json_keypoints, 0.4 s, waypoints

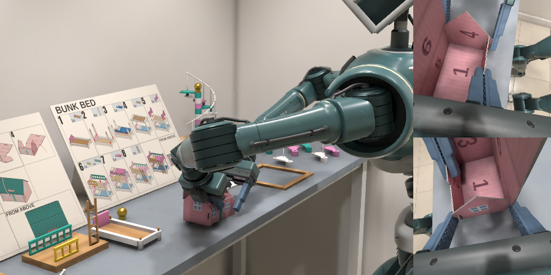R 445 -9 827, 13 69 -71, 98 -17 2, 80. L 425 68 850, -9 -65 -75, -99 17 -3, 1. Base. Camera -176 1537 1409, 38 -89 -24, -92 -39 0
{"right": {"points": [429.1, -92.5, 911.7, 395.7, -0.6, 826.0, 494.5, -18.0, 827.5]}, "left": {"points": [435.0, 146.1, 940.3, 414.4, 69.6, 849.5, 435.1, 66.1, 850.2]}, "base": [0.0, 0.0, 0.000]}

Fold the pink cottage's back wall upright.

{"right": {"points": [429.2, -92.5, 910.7, 397.7, -0.9, 825.1, 492.8, -17.6, 826.5]}, "left": {"points": [434.4, 144.7, 939.9, 408.3, 70.3, 848.1, 439.2, 64.9, 849.1]}}
